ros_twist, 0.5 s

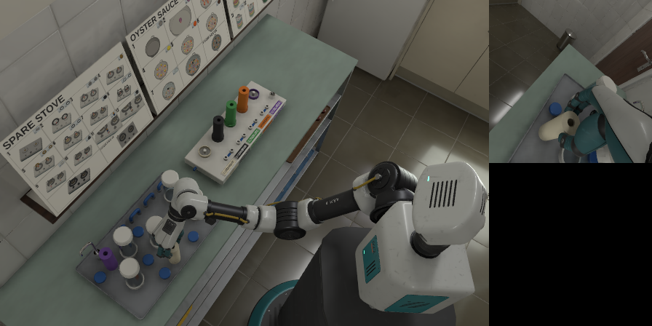R 578 -136 113, 0 0 -100, 52 86 0, 33, tips 15 23 124, 24 71 125, 6 71 125, -10 40 65, -21 39 58. Base. Camera 437 354 1485, -5 -51 -86, -100 -3 8

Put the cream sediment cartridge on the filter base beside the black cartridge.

twist: {linear: {x: -0.004, y: -0.028, z: 0.112}, angular: {x: 0.00, y: 0.00, z: -0.04}}
gripper: {position: 0.016}
thumb: {thumb_x: 0.000, thumb_y: 0.010, thumb_z: -0.002}
index: {index_x: -0.001, index_y: -0.010, index_z: -0.002}
middle: {middle_x: 0.000, middle_y: -0.010, middle_z: -0.002}
ring: {ring_x: 0.000, ring_y: 0.000, ring_z: -0.008}
little: {little_x: 0.001, little_y: 0.000, little_z: -0.005}
cmd_vel: {linear: {x: 0.000, y: 0.000}, angular: {z: 0.000}}
